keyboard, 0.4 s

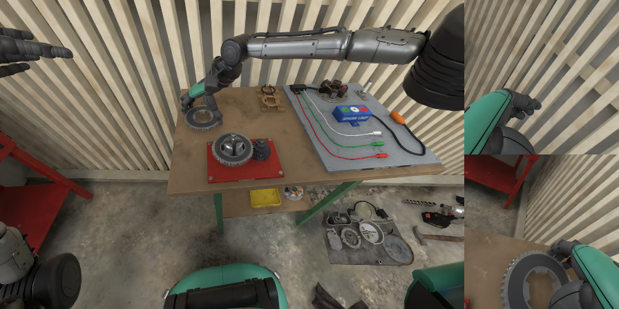R -73 344 404, 6 100 -3, -93 7 37, 96, tips 16 -4 124, 21 118 116, 4 119 117, -13 114 117, -28 112 97. L -317 120 315, 46 34 82, 87 -2 -49, 96, tips 15 12 123, 21 -106 124, 4 -106 125, -13 -107 122, -28 -104 102. Base. Camera 1199, 3 80 60, 100 -3 0

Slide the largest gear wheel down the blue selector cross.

R> d7 r29 s12 e7 x3 thumb -1 0 1
